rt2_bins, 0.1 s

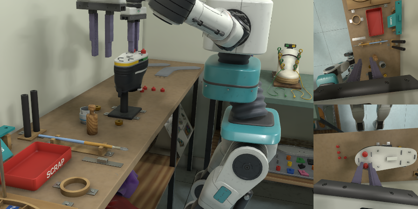R 454 -77 235, -1 0 -100, 21 98 0, 20. L 396 363 297, 0 0 -100, 100 0 0, 30. Base. Camera -19 1282 485, 24 -91 -32, -96 -27 4

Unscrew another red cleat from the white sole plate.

0 128 128 128 128 127 170 254 128 128 128 128 128 128 195 128 128 128
